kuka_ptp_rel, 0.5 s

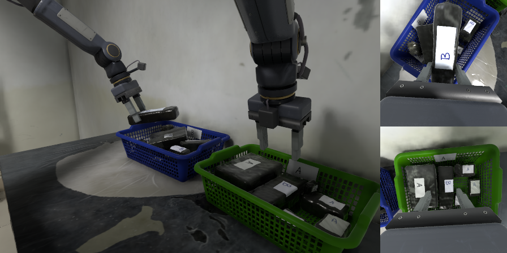R joints 4 54 4 70 -34 42 19, 665 -223 158, 31 0 -95, -2 -100 -1, 64. L joints 22 44 14 86 -10 33 -63, 593 243 158, 31 -33 -89, -81 -59 -6, 56. Torso joints 521. Camera 210 -426 337, 65 71 -28, 74 -67 1

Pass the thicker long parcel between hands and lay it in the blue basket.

R: PTP_REL {A1 1.38, A2 3.28, A3 -1.72, A4 -1.20, A5 -0.20, A6 -3.25, A7 1.52}
L: PTP_REL {A1 1.75, A2 5.43, A3 -2.04, A4 2.52, A5 0.10, A6 -10.99, A7 2.29}
L: GRIP(48.0)
